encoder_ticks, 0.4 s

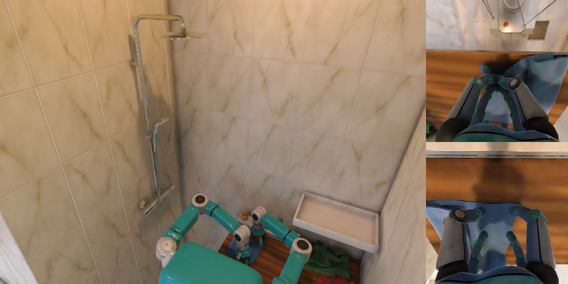R joints 90 30 -68 83 -92 94 26, 492 -56 45, 0 -1 -100, -71 -71 1, 54, tips 0 -34 123, 34 0 123, 0 34 123, -33 0 123. L joints 103 24 -79 110 -85 75 -119, 315 -49 50, 0 -12 -99, -70 71 -9, 5, tips 0 7 124, 8 0 124, 0 -12 124, -14 0 121. Torso joints 331. Base. Camera -615 -357 1357, 77 42 -49, 47 -88 0
3068,2388,1270,2993,1005,3121,2340,54,0,-34,123,34,0,123,0,34,123,-33,0,123,3220,2318,1147,3298,1085,2898,699,5,0,7,124,8,0,124,0,-12,124,-14,0,121,331,0,0,2048

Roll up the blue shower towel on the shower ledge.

3042,2400,1266,3015,991,3095,2342,53,0,-33,123,33,0,123,0,34,123,-33,0,123,3224,2294,1134,3273,1087,2910,696,0,0,-11,114,-13,0,110,0,10,110,1,0,112,331,0,0,2048
